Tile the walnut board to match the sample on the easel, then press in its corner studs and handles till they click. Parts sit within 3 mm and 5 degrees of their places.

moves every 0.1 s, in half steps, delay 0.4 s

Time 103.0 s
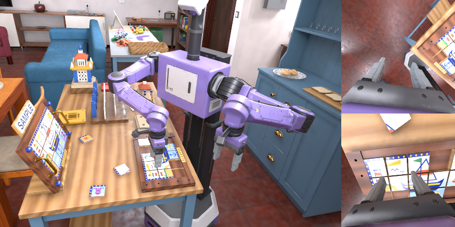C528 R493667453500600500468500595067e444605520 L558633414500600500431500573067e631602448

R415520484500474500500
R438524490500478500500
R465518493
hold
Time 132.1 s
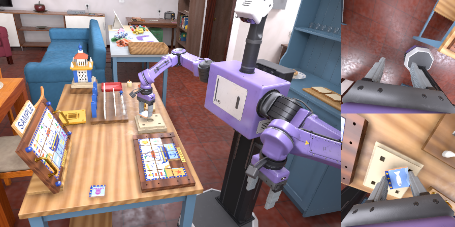C528 R477662545500600500420500559055e518596617 L577633377500600500456500590067e656602388

R569496352497456500500e419532360
R569498352497454500500e431526350
R569500352497454500500e447522342
R571502352500456500500e462520335
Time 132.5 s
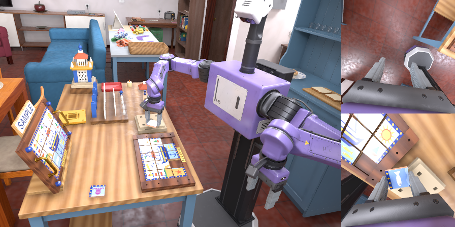C528 R490661519500600501407500536055e500602601 L577633377500600500456500590067e656602388

R570502350499458501500e480518331
R569504355497460500500e499520337
R560508369497466500500e512516358
R551514393499474499500e521518384
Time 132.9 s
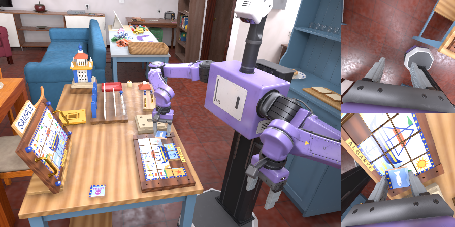C528 R502661493500600500400500508055e487607575 L577633377500600500456500590067e656602388

R532528433
R512540470497494500500
R500534494497498500500
R496520501
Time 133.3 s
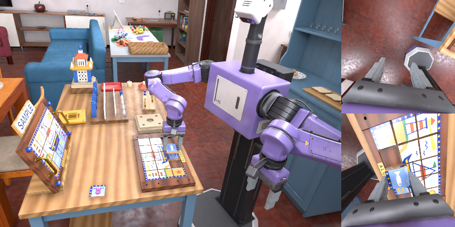C528 R514661467500600501401500484055e486610546 L577633377500600500456500590067e656602388

hold
hold
hold
R499510501
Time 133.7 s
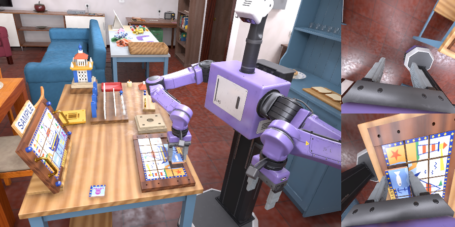C528 R519667458500600500403500477055e488614537 L577633377500600500456500590067e657602388

R499520501
R500528503
R500528500
R500518500
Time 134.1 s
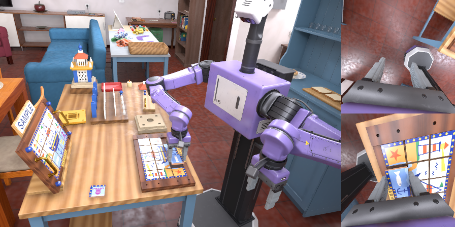C528 R518667458500600500403500477055e489614537 L577633377500600500456500590067e657602388

Re503510500
hold
hold
hold
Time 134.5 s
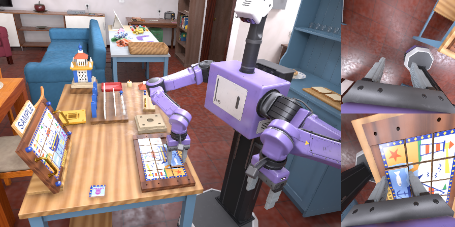C528 R518672459500600500403500477055e489616538 L577633377500600500456500590067e657602388

R499500501501502501512
hold
R500500500500500500500
hold
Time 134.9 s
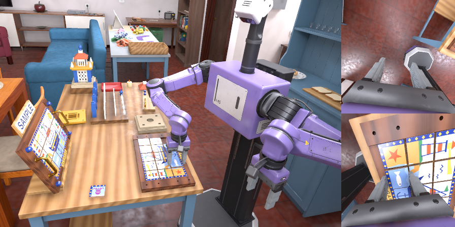C528 R518673459500600500403500477055e489617538 L577633377500600500456500590067e656602388

hold
hold
R500478500 L477508492500498500500
R500456503500502500500 L450516482500496500500
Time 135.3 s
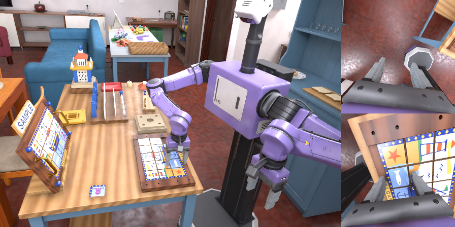C528 R518673459500600500402500478067e489617537 L577633377500600500456500590067e656602388

R495428511500510500500e486456509 L419526472500492500500
R489416528500520500500e481442526 L399532463500490500500
R477408558500530500500e477434556 L381540457500488500500
R469408590501538499500e476426588 L369544451499488501500
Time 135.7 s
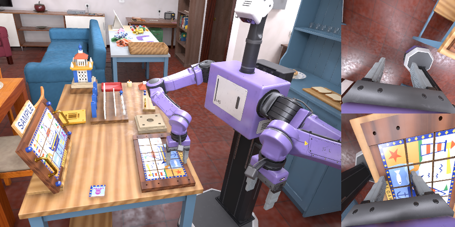C528 R518671459500600500403500477067e489617538 L575634376500600500456500590067e656602387

R461414612501546499500e483432612 L363548451499488501500
R457426625501550499500e494438633 L361552451497488503500
R454438634503550500500e506452643 L363558451497488503500
R453446635503550500500 L366562451497488503500
